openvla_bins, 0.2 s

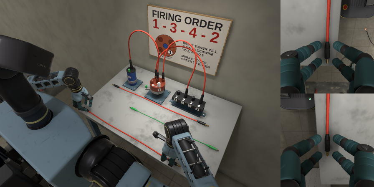R 134 274 764, 5 68 73, 56 -62 54, 19, tips 18 -18 132, 19 18 131, -19 18 131, -19 -18 131. L -313 71 1004, 9 69 72, -57 63 -54, 19, tips 18 18 131, 19 -18 131, -19 -18 131, -19 18 131. Base. Camera 799, -7 -69 -72

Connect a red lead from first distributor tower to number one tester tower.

128 129 129 128 128 128 44 128 128 128 128 128 128 128 128 128 128 127 128 128 129 129 128 128 128 45 128 128 128 128 128 128 128 128 128 128 128 128 128 128 128
